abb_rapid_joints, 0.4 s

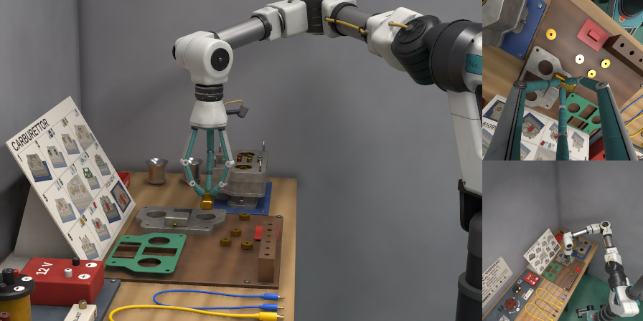R joints 45 100 -56 108 -87 77 132, 351 -498 93, 1 0 -100, 53 85 1, 10, tips 0 -11 198, 10 5 199, -10 6 199. Torso joints 391. Base. Camera 1109 966 644, -48 -83 -28, -87 49 2
MoveAbsJ [45.2,99.8,-55.5,107.8,-86.8,77.0,132.1], vmax, fine, tool0;
g_MoveTo 10.2;
Set_thumb [0.0,-11.2,198.3];
Set_index [10.2,5.3,198.7];
Set_middle [-10.2,5.6,198.8];
Set_torso [390.9];
Set_base [0.0,0.0,0.0];

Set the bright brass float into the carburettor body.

MoveAbsJ [46.6,113.2,-60.1,104.1,-77.4,74.7,116.9], vmax, fine, tool0;
g_MoveTo 0.0;
Set_thumb [0.0,-5.8,196.7];
Set_index [1.2,1.0,195.6];
Set_middle [-1.2,1.1,195.7];
Set_base [-0.1,0.0,0.0];
